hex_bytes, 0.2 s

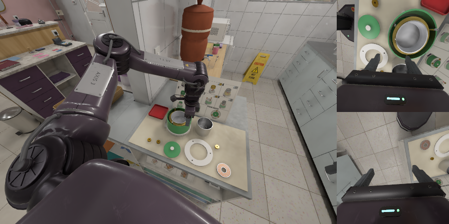R 516 354 62, 0 100 0, -83 0 55, 110. L 108 506 404, 0 100 -1, 17 1 99, 72. Base. Head 34 48. Camera 690, 0 74 67, 100 0 0

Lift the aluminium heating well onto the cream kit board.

8008008008008008000009569978107EC7FC80358A800800800800800
